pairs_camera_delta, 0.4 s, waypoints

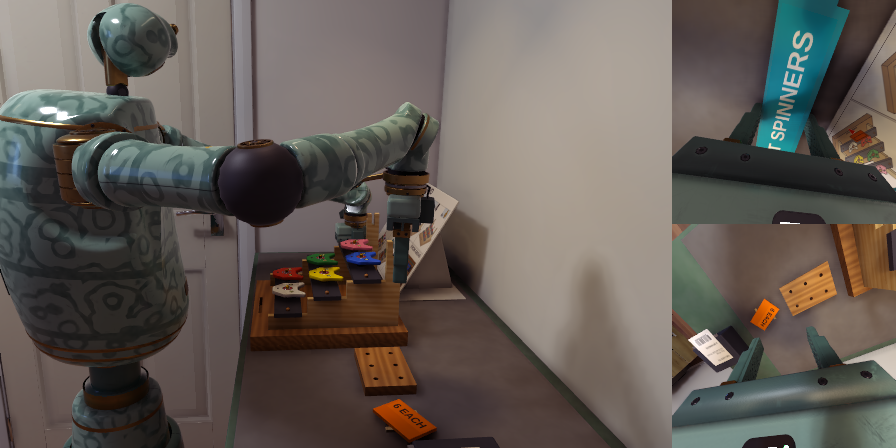R 102 69 816, -2 97 24, 15 -24 96, 61. L 53 118 1514, -3 97 24, 99 -1 15, 58. Base. Camera 504, 2 -97 -24

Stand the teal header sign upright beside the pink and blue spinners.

R: position x=+0 y=+0 z=+0 | L: position x=+1 y=-56 z=-14 grip=-10 | base forward=+0 left=+0 turn_left=+0.0
